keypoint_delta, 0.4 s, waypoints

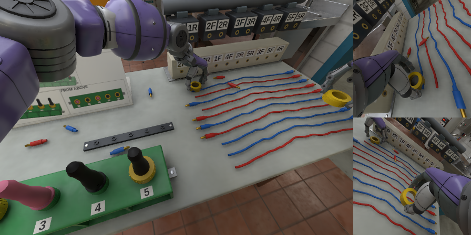R 435 244 282, 0 100 0, -25 0 97, 45, tips 15 16 124, 24 76 126, 6 76 125, -10 42 56. L 78 343 468, 0 100 0, -78 0 -63, 59, tips 15 -10 124, 23 -84 125, 6 -84 125, -10 -40 66. Base. Head 0 50. Camera 1168, 0 77 64, 100 0 0

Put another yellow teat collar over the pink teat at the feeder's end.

R501500499496500517504499487t501516497i499492498m500494498r500499500 L500508500496500498504500502t500500500i500501500m500501500r500499499 B500500500
